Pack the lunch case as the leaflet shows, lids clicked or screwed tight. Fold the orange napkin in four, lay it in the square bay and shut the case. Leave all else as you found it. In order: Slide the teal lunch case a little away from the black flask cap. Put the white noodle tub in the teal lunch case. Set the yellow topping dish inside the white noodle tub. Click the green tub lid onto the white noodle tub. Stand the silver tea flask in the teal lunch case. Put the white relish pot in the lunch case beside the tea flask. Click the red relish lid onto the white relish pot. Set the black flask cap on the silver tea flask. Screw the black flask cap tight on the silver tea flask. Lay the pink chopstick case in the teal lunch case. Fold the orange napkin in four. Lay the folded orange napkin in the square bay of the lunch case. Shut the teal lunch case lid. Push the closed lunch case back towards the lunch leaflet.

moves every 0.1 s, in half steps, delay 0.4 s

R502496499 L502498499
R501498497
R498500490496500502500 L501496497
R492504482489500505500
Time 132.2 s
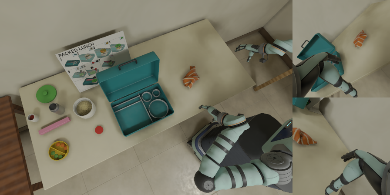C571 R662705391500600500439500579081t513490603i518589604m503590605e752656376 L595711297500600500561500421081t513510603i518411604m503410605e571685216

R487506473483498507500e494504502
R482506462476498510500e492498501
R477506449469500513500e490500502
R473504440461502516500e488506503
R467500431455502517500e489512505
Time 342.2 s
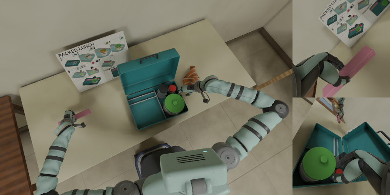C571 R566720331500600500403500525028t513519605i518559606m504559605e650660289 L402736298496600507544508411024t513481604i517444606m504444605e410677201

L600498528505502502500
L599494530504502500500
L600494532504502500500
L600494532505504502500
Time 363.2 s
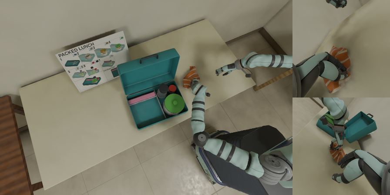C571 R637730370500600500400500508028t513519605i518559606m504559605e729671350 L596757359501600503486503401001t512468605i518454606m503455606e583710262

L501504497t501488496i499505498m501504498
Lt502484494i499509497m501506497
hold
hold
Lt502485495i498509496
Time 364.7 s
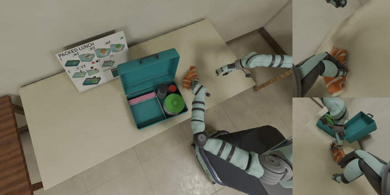C571 R637730370500600500400500508028t513519605i518559606m504559605e729671350 L596758359501600503486503401000t512462605i520459605m504461605e583710262

L501474497
L504482498
L504490498
L502494499
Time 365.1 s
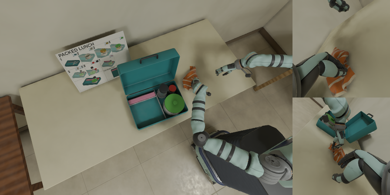C571 R637730370500600500400500508028t513519605i518559606m504559605e730670350 L596754359501600503486503401000t512462605i520459605m504461605e582709262

hold
hold
R504496498 L503494497
R514494496494508502500t500495500i500506500m500506500 L503478497
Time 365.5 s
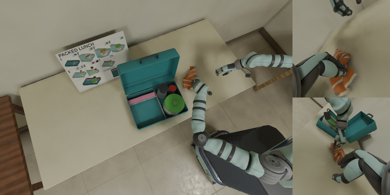C571 R637730370500600500400500508028t513519605i518559606m504559605e730670350 L596751359501600503486503401000t512462605i520459605m504461605e582707262

R526492494490516506500t500492500i500508500m500508500 L502460499
R534490494487522510500 L502452499
R541490494485528511500 L504446498
R542492491485528511500 L504432498
R540490492485528511500 L504416498
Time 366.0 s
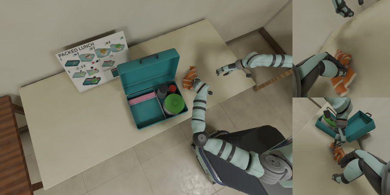C571 R638729370499600497401499512033t512517605i518562606m504562606e731670351 L596748359501600503486503401000t512462605i520459605m504461605e581706262

R540492492482528510500 L509410496
R540492492483528511500e533472495 L517406495502500499500
R542494491485528511500 L531408491503498501500
R542494491485528511500 L543412489504496500500
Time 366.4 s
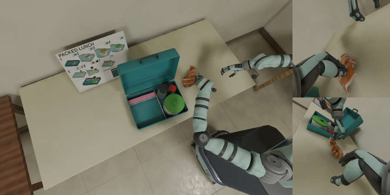C571 R646728368489599488406493533043t512511605i518567606m504567605e741665352 L596735359501600503486503401000t512462605i520459605m504461605e580700262

R542494491485528511500 L553418487504494500500
R543496489483528511500 L558424484504494500500
R543496489481528512500 L563426485506494500500
R546498490481526512500 L565426484506494498500
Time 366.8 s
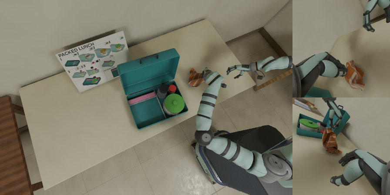C571 R656727367475594479418490556044t512511605i518567606m504567605e752655349 L602713357500600505488505401000t512462605i520459605m504461605e579688263

R547498493483526511500 L565428484504496498500
R547498493481526512500 L565428484504496500500
R547496493482524514500 L564428482506494500500
R543496495484522513500 L562428483506494500500
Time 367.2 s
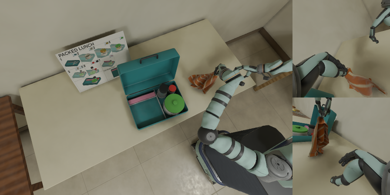C571 R664726365463589474430492571044t512511605i518567606m504567605e760655349 L614698355500600509492509401000t512462605i520459605m504461605e579681265

R535498496485518511500 L563428485506494500500
R527498497490512506500 L560436484506494500500
R514498496494506502500 L544474486504496498500
R503498497 L528514490502498499500
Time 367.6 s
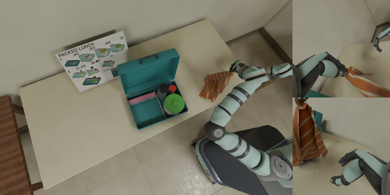C571 R674725364449581471446496584044t512511605i518567606m504567605e776663347 L628683352500599514497514401000t512462605i520459605m504461605e582670268

L513532495
L501534497
L498524496
L500510496
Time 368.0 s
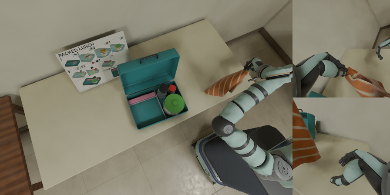C571 R679725364443577470453500588044t512511605i518567606m504567605e783666345 L640674349499599517501517401000t512462605i520459605m504461605e587661272

L501502497
L501500497
hold
hold
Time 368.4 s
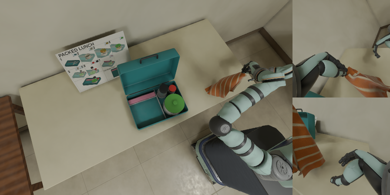C571 R678725364444577470453500588044t512511605i518567606m504567605e783666345 L641681349499598517501517402000t512462605i520459605m504461605e587664273

hold
hold
hold
R497498497 L497496497
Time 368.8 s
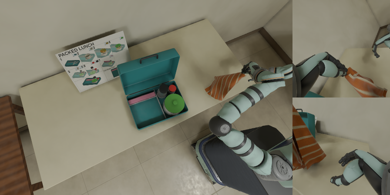C571 R679725364443577470453500588044t512511605i518567606m504567605e783666345 L641681349499599517501517401000t512462605i520459605m504461605e587665273

R496498495
hold
hold
hold
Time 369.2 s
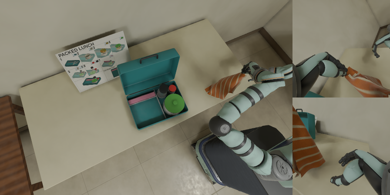C571 R678725364444577470453500588044t512511605i518567606m504567605e783666345 L641681349499599517501517401000t512462605i520459605m504461605e587665273

hold
hold
hold
hold
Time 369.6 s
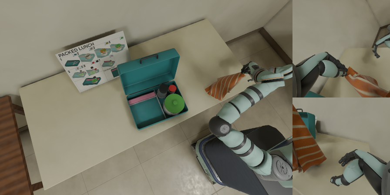C571 R678725364444577470453500588044t512511605i518567606m504567605e782666345 L641681349499599517501517401000t512462605i520459605m504461605e586665272

hold
hold
hold
hold
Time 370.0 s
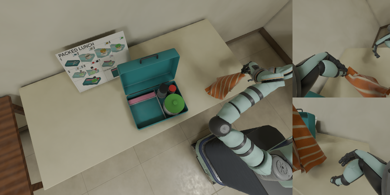C571 R678725364444577470453500588044t512511605i518567606m504567605e782666345 L641681349499599517501517401000t512462605i520459605m504461605e586665272

hold
hold
hold
hold
